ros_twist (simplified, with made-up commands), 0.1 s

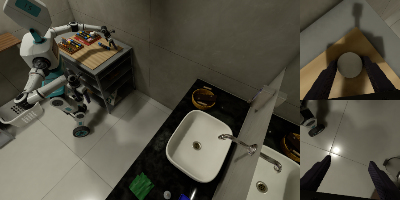R 278 -470 1033, 0 0 -100, 74 -67 0, 87. L 674 396 851, 34 3 -94, 9 -100 0, 62. Base. Camera 516 -1318 2007, 20 56 -80, 94 -33 1

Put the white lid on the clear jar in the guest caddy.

right_twist: {linear: {x: 0.000, y: 0.000, z: 0.000}, angular: {x: 0.00, y: 0.00, z: 0.00}}
right_gripper: {position: 0.086}
left_twist: {linear: {x: 0.000, y: 0.000, z: 0.000}, angular: {x: 0.00, y: 0.00, z: 0.00}}
left_gripper: {position: 0.044}
cmd_vel: {linear: {x: 0.000, y: 0.000}, angular: {z: 0.00}}
